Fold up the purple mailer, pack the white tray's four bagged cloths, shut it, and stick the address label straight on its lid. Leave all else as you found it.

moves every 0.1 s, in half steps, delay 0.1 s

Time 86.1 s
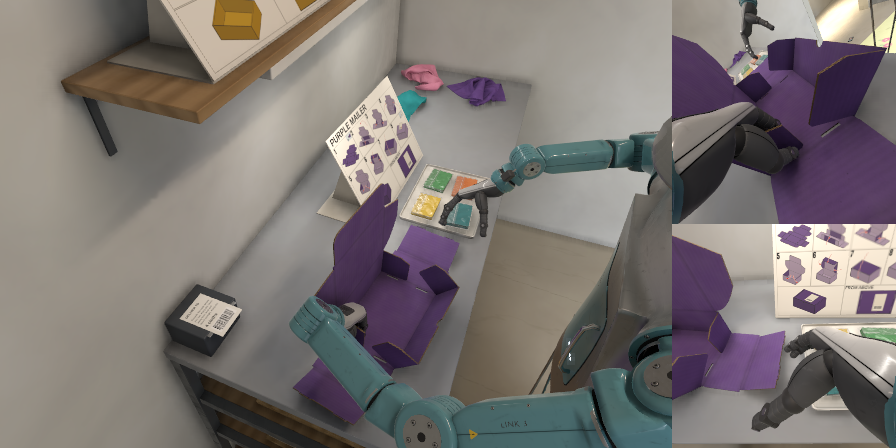C543 R580702465471575441431526567096t515488623i521606624m504607625e683651473 L506717392506600498449501414000t522458622i524446624m505447623e531662320

R497530500
hold
hold
hold
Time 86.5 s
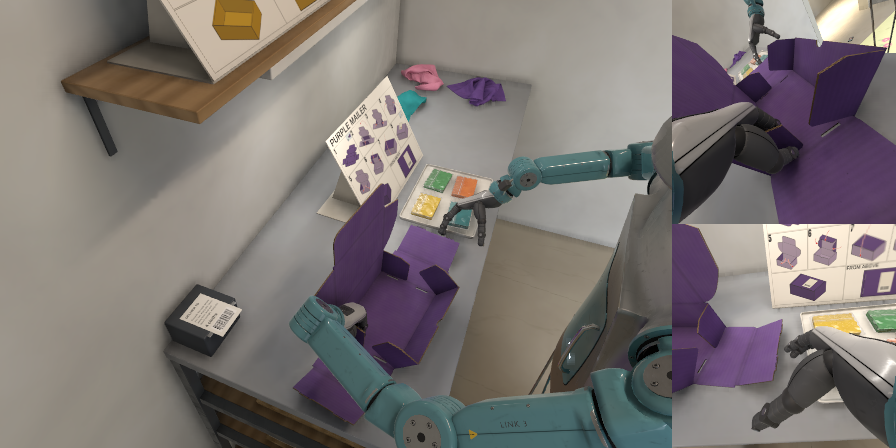C543 R580708465469573439432528568096t515488623i521606624m504607625e683654471 L506717392506600498449501414000t522458622i524446624m505447623e531662320

hold
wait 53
R487514487
R479524471
R471520456504502498500
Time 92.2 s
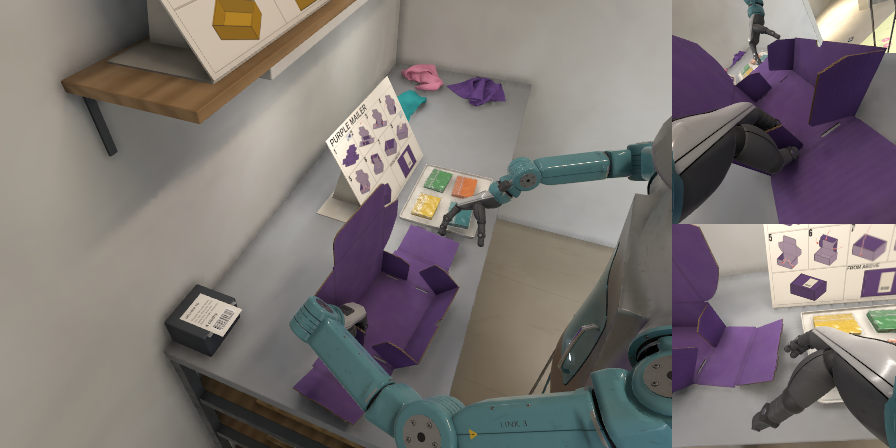C543 R579709464469573439432528568096t515488623i521606624m504607625e682656470 L506717392506600498449501414000t522458622i524446624m505447623e531662320

R465512447510502497500
R462508442517504495500
R462504442523504493500i501499501
R469490452528504494500
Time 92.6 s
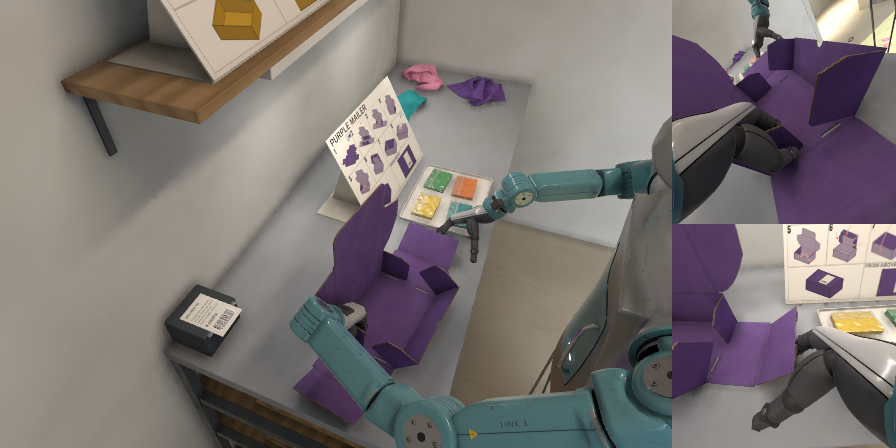C543 R573713453470577444434525571096t515488623i521606624m504607625e677666464 L506717392506600498449501414000t522458622i524446624m505447623e531662320

R476474463530502498500
R482466468533500500500
R480462467534498502500
R478464463534496502500
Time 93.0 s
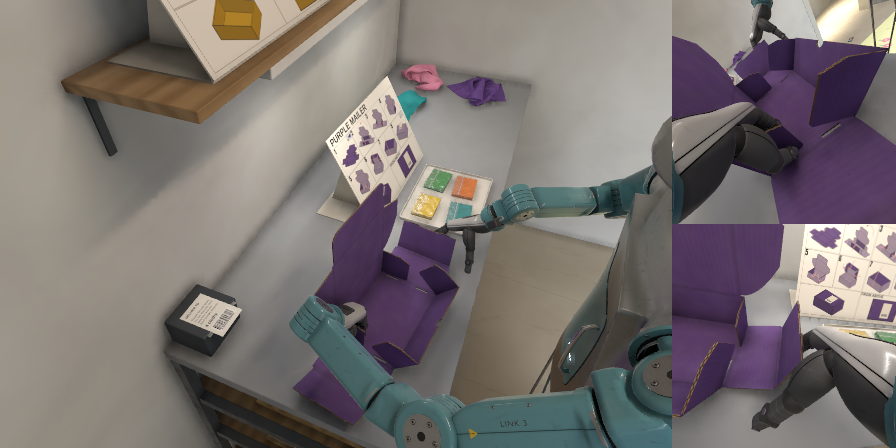C543 R568708445470588464436510576096t515488623i520607624m504607625e669675458 L506717392506600498449501414000t522458622i524446624m505447623e531662320

R478470460534494502500i502497501
R482478455536496500500i503497501
R484486452537496498500
R487492452535496497500e455524467
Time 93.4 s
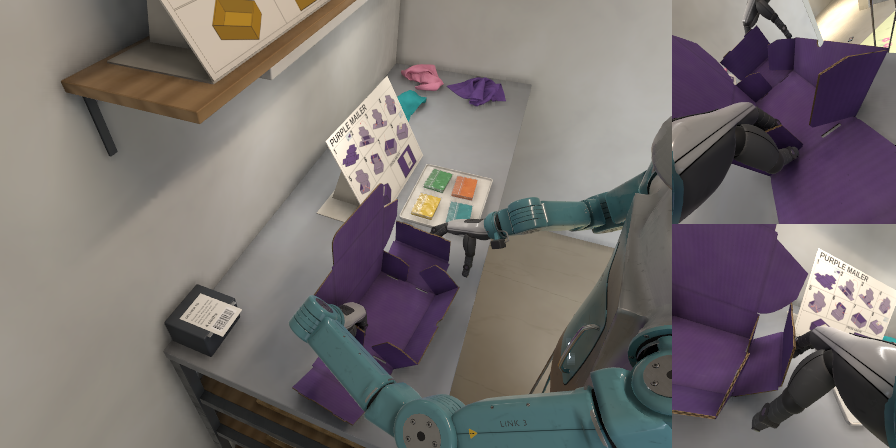C543 R564700437469595491436486575096t515488623i521608623m504607625e657682450 L506717392506600497449501414000t522458622i524446624m505448623e531662320

R493500454534498496500i502495502e459520468
R495506458534502496500
R496510463532504498500i501495501
R492514468531508499500
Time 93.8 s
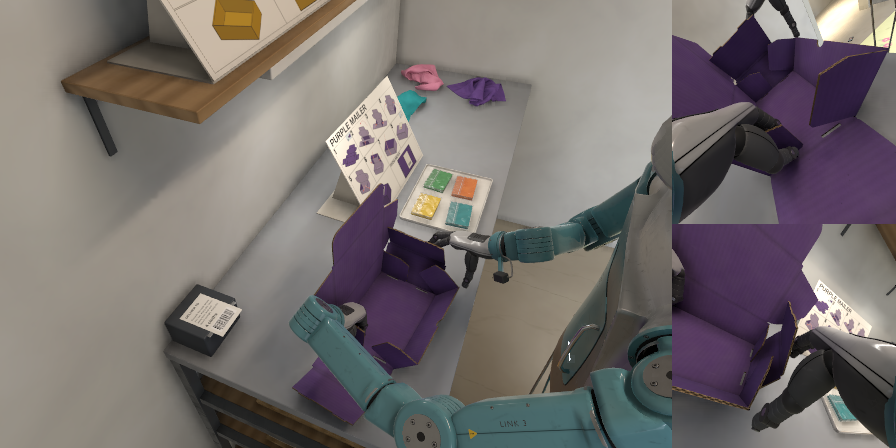C543 R563699430470595513436470571096t515488623i522607624m504607625e651686445 L506717392506600497449501414000t522458622i524446624m505447623e531662320

R489514476528510499500i500495501
R472508493514506496500
R457502509499498492500i500492502
R456500517493494492500i501492503
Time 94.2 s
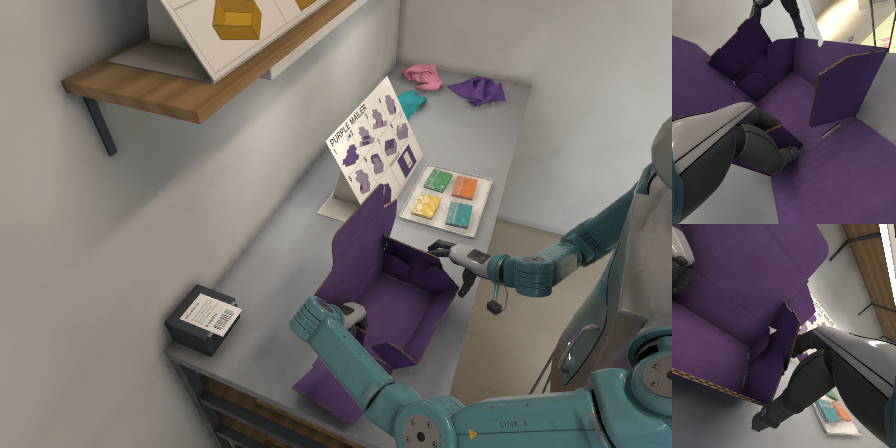C543 R559700427473591531441458569096t515488623i521603624m504607625e642688437 L506717392506600498449501414000t522458622i524446624m504447623e531662320

R460502515i501492503
R462504516498496496500i501494502e476492511
R462506516500494497500i502498500e479490514
R467508510498490499500i503501499e490492515
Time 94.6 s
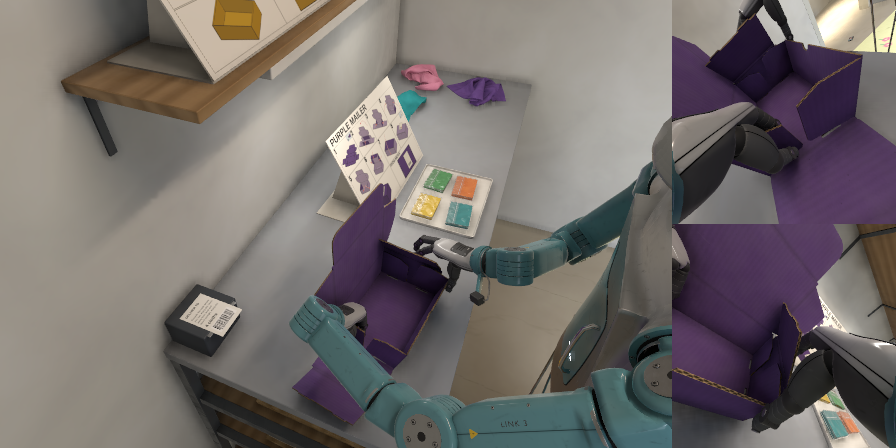C543 R553699429474592529438461568096t515487622i519595627m504607625e638687438 L506717392506600498449501414000t521458622i524446624m504448623e531662320

R476508501498484499500t501501501i504503499
R481508492500476497500t501502500i504501500
R483506486498470496500t501502500i505499501
R484506482495464493500i505498501
